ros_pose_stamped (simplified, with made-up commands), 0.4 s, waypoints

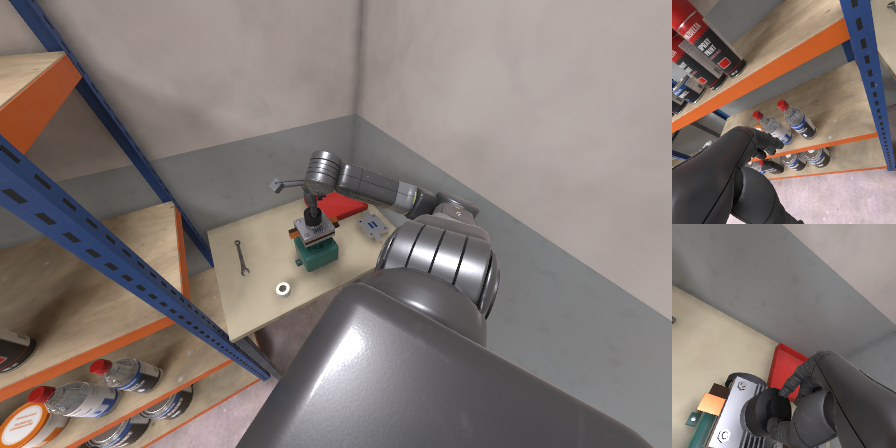R 354 -450 246, 0 0 -100, 75 -66 0, 13, tips 15 26 125, 15 66 126, 7 43 74, -10 40 66, -21 39 60. L 329 198 143, 0 0 -100, -100 8 0, 96, tips 15 12 123, 21 -106 124, 4 -106 125, -13 -107 122, -28 -104 102. Base. Head -58 47. Camera 32 -69 714, 36 -57 -74, -85 -53 0
right_pose: {position: {x: 0.3542, y: -0.4500, z: 0.2460}, orientation: {x: 0.910, y: 0.415, z: 0.002, w: 0.001}}
right_gripper: {position: 0.0134}
right_thumb: {thumb_x: 0.0146, thumb_y: 0.0262, thumb_z: 0.1246}
right_index: {index_x: 0.0150, index_y: 0.0660, index_z: 0.1256}
right_middle: {middle_x: 0.0065, middle_y: 0.0431, middle_z: 0.0741}
right_ring: {ring_x: -0.0097, ring_y: 0.0403, ring_z: 0.0659}
right_little: {little_x: -0.0215, little_y: 0.0387, little_z: 0.0595}
left_pose: {position: {x: 0.3294, y: 0.1980, z: 0.1427}, orientation: {x: -0.677, y: 0.736, z: -0.001, w: 0.001}}
left_gripper: {position: 0.0960}
left_thumb: {thumb_x: 0.0150, thumb_y: 0.0120, thumb_z: 0.1231}
left_index: {index_x: 0.0211, index_y: -0.1057, index_z: 0.1242}
left_middle: {middle_x: 0.0040, middle_y: -0.1062, middle_z: 0.1253}
left_ring: {ring_x: -0.0126, ring_y: -0.1069, ring_z: 0.1215}
left_little: {little_x: -0.0282, little_y: -0.1044, little_z: 0.1022}
base: {forward: 0.0000, left: 0.0000, turn_left: 0.000}
head: {pan: -1.013, tilt: 0.826}

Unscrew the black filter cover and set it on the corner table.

right_pose: {position: {x: 0.3546, y: -0.4499, z: 0.2466}, orientation: {x: 0.846, y: 0.533, z: -0.003, w: -0.003}}
right_gripper: {position: 0.0000}
right_thumb: {thumb_x: 0.0168, thumb_y: 0.0476, thumb_z: 0.1184}
right_index: {index_x: 0.0180, index_y: 0.0468, index_z: 0.1198}
right_middle: {middle_x: 0.0065, middle_y: 0.0432, middle_z: 0.0711}
right_ring: {ring_x: -0.0097, ring_y: 0.0403, ring_z: 0.0629}
right_little: {little_x: -0.0204, little_y: 0.0387, little_z: 0.0565}
left_pose: {position: {x: 0.3295, y: 0.1981, z: 0.1425}, orientation: {x: -0.677, y: 0.736, z: -0.001, w: 0.000}}
head: {pan: -1.012, tilt: 0.826}
